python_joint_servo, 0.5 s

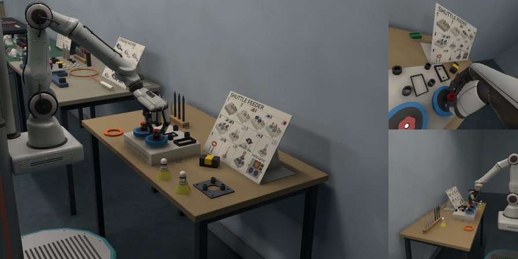R joints 12 -3 135 -62 35 76, 496 -171 131, -1 1 -100, 58 -82 -1, 25, tips 22 43 176, 34 89 178, 9 89 178, -14 57 94, -30 56 84. Torso joints 444. Base. Camera -409 -1990 875, 49 80 -35, 86 -52 0
arm.servo_j([0.218, -0.050, 2.356, -1.080, 0.612, 1.324])
arm.gripper.move(0.025)
arm.move_thumb(0.022, 0.043, 0.176)
arm.move_index(0.034, 0.089, 0.178)
arm.move_middle(0.009, 0.089, 0.178)
arm.move_ring(-0.014, 0.057, 0.094)
arm.move_little(-0.030, 0.056, 0.084)
torso.move(0.444)
base.move(0.000, 0.000, 0.000)

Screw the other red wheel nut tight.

arm.servo_j([0.219, -0.054, 2.363, -1.087, 0.601, 1.334])
arm.gripper.move(0.007)
arm.move_thumb(0.023, 0.059, 0.171)
arm.move_index(0.033, 0.084, 0.176)
arm.move_middle(0.009, 0.083, 0.174)
arm.move_ring(-0.014, 0.057, 0.088)
arm.move_little(-0.029, 0.057, 0.079)
